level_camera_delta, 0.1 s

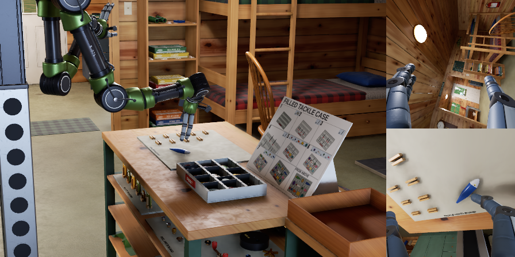R -31 626 2285, -23 96 14, 9 16 -98, 126, tips 0 -104 126, 12 46 147, -12 79 144. L -383 240 2857, 35 -29 89, 10 96 27, 126, tips 0 75 145, 12 -74 147, -12 -74 147. Base. Camera 718, 0 26 97, 100 -1 0

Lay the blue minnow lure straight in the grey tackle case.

R485508517501495500499t500500500i500499499m500500500 L500500500i500500500m500500500 B500500500
